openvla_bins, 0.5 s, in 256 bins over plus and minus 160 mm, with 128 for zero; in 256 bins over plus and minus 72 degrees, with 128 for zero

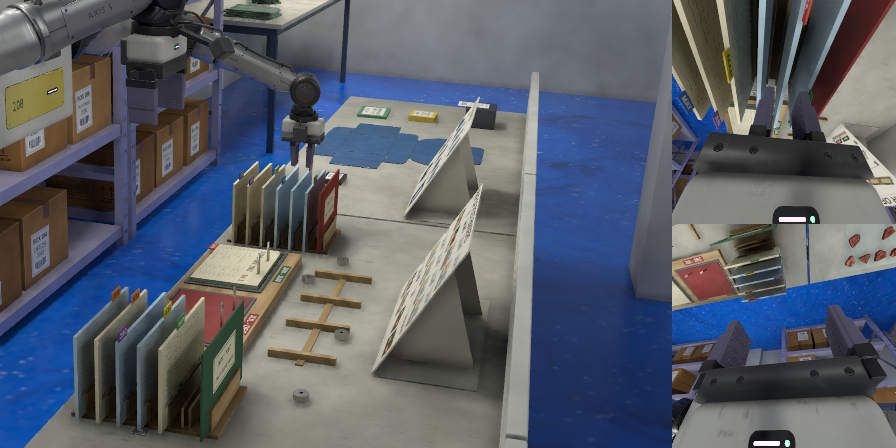R -249 -163 1393, -6 94 33, -20 31 -93, 94. L -82 -153 2418, -5 94 33, 98 11 -16, 25. Base. Camera 862, 6 -94 -33

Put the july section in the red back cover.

128 128 128 128 128 128 255 125 163 142 128 128 128 67 128 128 128
